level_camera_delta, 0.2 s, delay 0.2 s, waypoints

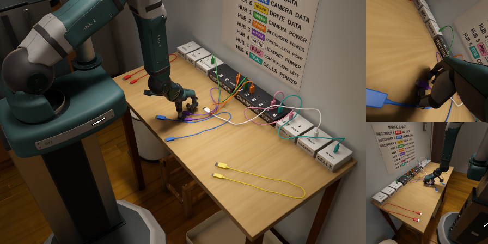R -21 897 1003, 15 98 -11, 60 0 80, 19, tips 19 21 109, 17 67 108, 6 43 74. Base. Camera 897, -3 68 73, 100 5 0

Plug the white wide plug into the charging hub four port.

R500512499500501500496t498504498i500499500m500500499 B500500500
